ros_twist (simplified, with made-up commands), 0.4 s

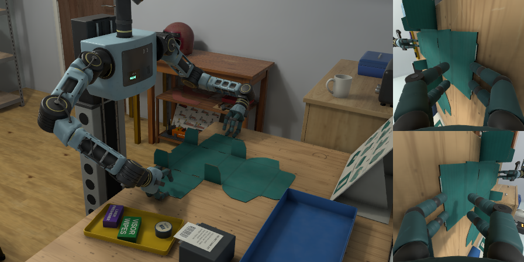R 432 -278 33, -1 80 -60, -1 60 80, 33, tips 19 -26 132, 19 23 131, -19 23 131, -19 -26 132. L 425 249 33, 1 -80 -61, -1 61 -80, 33, tips 19 26 132, 19 -23 131, -19 -23 131, -19 26 131. Base. Camera 1129 -1275 798, -45 79 -42, 86 51 3

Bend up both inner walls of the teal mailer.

right_twist: {linear: {x: -0.004, y: 0.055, z: 0.103}, angular: {x: 0.41, y: 0.00, z: 0.01}}
right_gripper: {position: 0.028}
right_thumb: {thumb_x: -0.001, thumb_y: 0.009, thumb_z: 0.001}
right_index: {index_x: 0.000, index_y: 0.000, index_z: 0.000}
right_middle: {middle_x: 0.000, middle_y: 0.000, middle_z: 0.000}
right_ring: {ring_x: 0.000, ring_y: 0.006, ring_z: -0.001}
left_twist: {linear: {x: 0.000, y: -0.056, z: 0.102}, angular: {x: -0.42, y: -0.01, z: 0.00}}
left_gripper: {position: 0.027}
left_thumb: {thumb_x: 0.000, thumb_y: -0.008, thumb_z: 0.000}
left_index: {index_x: 0.000, index_y: 0.000, index_z: 0.000}
left_middle: {middle_x: 0.000, middle_y: 0.000, middle_z: 0.000}
left_ring: {ring_x: 0.000, ring_y: -0.006, ring_z: 0.000}
cmd_vel: {linear: {x: 0.000, y: 0.000}, angular: {z: 0.000}}
